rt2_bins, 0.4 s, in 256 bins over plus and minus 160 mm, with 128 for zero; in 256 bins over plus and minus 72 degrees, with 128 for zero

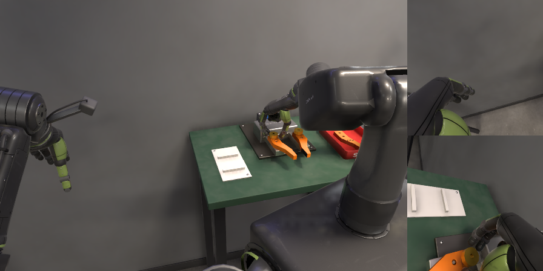R 460 -220 78, 0 1 -100, 85 52 0, 33, tips 15 23 124, 24 71 125, 6 71 125, -10 40 66, -21 39 59. L 450 382 183, 0 0 -100, -100 0 0, 96, tips 15 12 123, 21 -106 124, 4 -106 125, -13 -107 122, -28 -104 102. Base. Camera -126 307 545, 77 -36 -52, -46 -89 -6

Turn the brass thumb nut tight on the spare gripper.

0 128 128 128 128 128 126 205 128 130 128 128 124 128 128 124 128 128 128 128 128 128 128 128 128 128 128 128 128 0 128 128 128 128 128 128 128 128 128 128 128 128 128 128 128 128 128 128
